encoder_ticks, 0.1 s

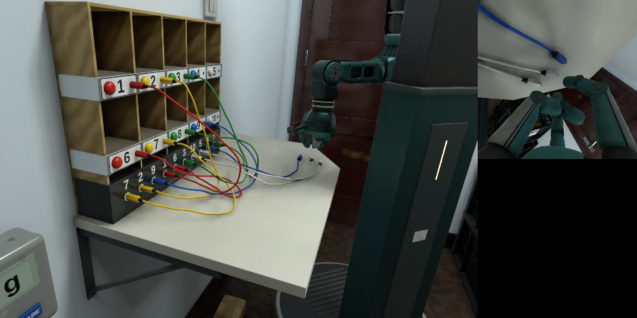R joints -94 -19 108 5 -86 121, 131 152 50, 50 -26 -83, 74 -38 56, 30, tips 0 30 106, 17 10 152, -17 10 152. Torso joints 801. Base. Camera -676 713 353, 87 -34 -35, -35 -94 4
982,1835,3272,2107,1075,3423,30,0,30,106,17,10,152,-17,10,152,801,0,0,2048

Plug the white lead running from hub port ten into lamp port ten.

988,1841,3248,2118,1096,3415,30,0,30,106,17,10,152,-17,10,152,801,0,0,2048
